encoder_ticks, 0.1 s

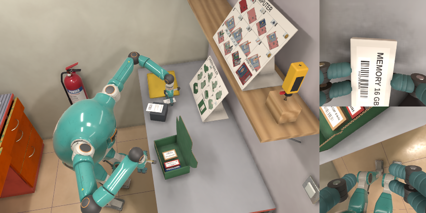R joints 95 86 -39 122 -63 88 -26, 417 -188 168, 0 35 -94, 0 -94 -35, 39, tips 0 -29 145, 12 28 146, -12 28 147. L joints 114 106 -96 109 -80 75 -36, 444 444 23, -1 2 -100, 46 -89 -2, 40, tips 0 27 129, 12 -29 130, -12 -30 130. Torso joints 359. Base. Camera 708 -869 1404, -17 66 -73, 98 20 -5
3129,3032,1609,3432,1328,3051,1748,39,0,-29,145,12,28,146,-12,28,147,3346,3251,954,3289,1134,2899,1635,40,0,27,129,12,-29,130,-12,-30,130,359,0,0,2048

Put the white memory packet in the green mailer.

3129,3033,1609,3433,1329,3050,1748,40,0,-29,146,12,28,147,-12,28,147,3359,3259,972,3289,1144,2930,1633,25,0,20,127,12,-24,129,-12,-24,129,359,0,0,2048
